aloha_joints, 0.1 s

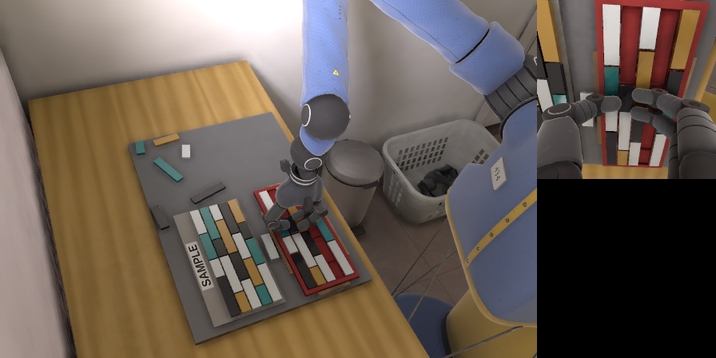R joints 117 26 -116 128 -65 11 -12, 573 -61 32, 0 0 -100, -93 -37 0, 14, tips 0 -19 159, 15 17 160, -15 17 160. Torso joints 594. Base. Camera 742 637 1033, -9 -64 -76, -100 3 9
[2.041, 0.456, -2.021, 2.240, -1.140, 0.186, -0.217, 0.09, 0.000, -0.019, 0.159, 0.015, 0.017, 0.160, -0.015, 0.017, 0.160, 0.594, 0.000, 0.000, 0.000]

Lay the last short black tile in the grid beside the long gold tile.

[2.037, 0.457, -2.022, 2.240, -1.139, 0.181, -0.215, 0.00, 0.000, -0.015, 0.156, 0.015, 0.015, 0.159, -0.015, 0.014, 0.159, 0.594, 0.000, 0.000, 0.000]
